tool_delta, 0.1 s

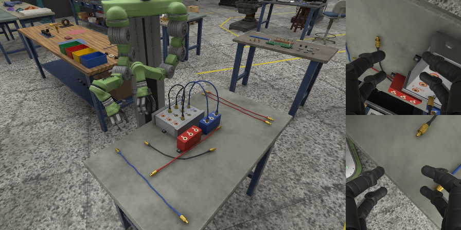R -295 756 902, 42 89 -16, 6 -20 -98, 54, tips 19 -35 146, 18 35 146, -18 35 146, -18 -35 147. L -158 720 989, 19 88 -44, 45 32 83, 54, tips 18 35 147, 18 -35 147, -18 -36 147, -18 35 147. Base. Camera 852, 0 60 80, 100 1 0

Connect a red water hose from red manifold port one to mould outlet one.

R500500500500500500501t500500500i500500500m500500500r500500500 L500500500500500500499t500500500i500500500m500500500r500500500 B518449558
